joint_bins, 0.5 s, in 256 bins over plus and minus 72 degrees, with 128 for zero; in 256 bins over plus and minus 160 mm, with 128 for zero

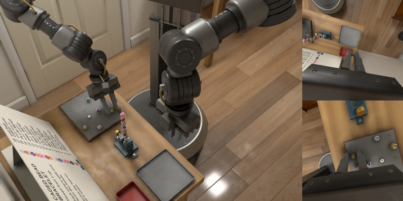R joints 77 17 -117 107 -38 -29 -75, 444 -31 34, 19 36 -91, 88 -47 0, 25. L joints 112 26 -122 79 -71 23 118, 610 281 277, 0 -1 -100, 40 92 -1, 11. Torso joints 832. Base. Camera 1091 430 1045, -57 -26 -78, -41 91 0

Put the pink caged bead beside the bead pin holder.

144 122 136 129 115 142 144 58 128 128 128 128 128 128 128 1 128 128 128 128
